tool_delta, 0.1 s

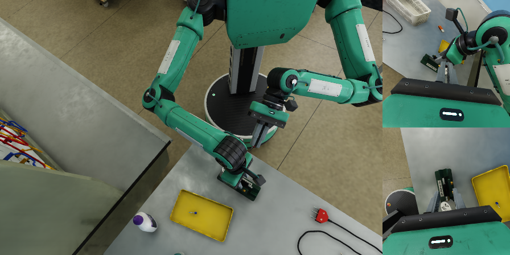R 84 809 192, 22 96 -15, -57 0 -82, 34. L 126 696 282, -40 54 -74, -91 -33 26, 7. Camera 904, -10 89 45, 99 11 0

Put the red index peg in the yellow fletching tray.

R478514464498500500500 L503499523500498509493
